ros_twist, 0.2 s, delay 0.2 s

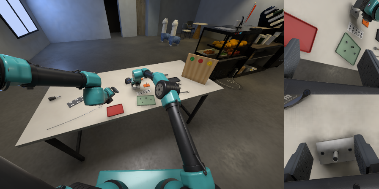R 863 54 45, 42 13 -90, 30 -95 0, 68. L 508 200 221, 74 -8 -67, 39 -76 52, 94. Camera 53 -2 656, 73 -1 -69, -2 -100 0

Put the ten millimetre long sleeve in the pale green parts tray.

right_twist: {linear: {x: 0.005, y: -0.012, z: -0.034}, angular: {x: 0.00, y: 0.00, z: 0.00}}
right_gripper: {position: 0.022}
left_twist: {linear: {x: 0.000, y: 0.000, z: 0.000}, angular: {x: 0.00, y: 0.00, z: 0.00}}
left_gripper: {position: 0.094}
